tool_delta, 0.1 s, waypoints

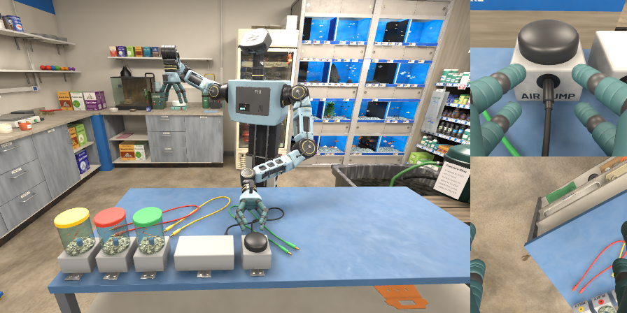R -316 129 1157, 0 100 0, 88 0 -47, 112, tips 19 -66 131, 19 66 131, -19 66 131, -19 -66 131. L 67 483 620, 3 33 -94, -100 0 -3, 35, tips 19 26 131, 19 -26 131, -19 -32 131, -19 31 131. Base. Camera 1411, 0 35 94, 100 -1 0

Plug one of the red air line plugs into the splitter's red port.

R500501500500500500500t500500500i500500500m500500500r500500500 L524499442500500500501t500500500i500500500m500506500r500496500 B500500500
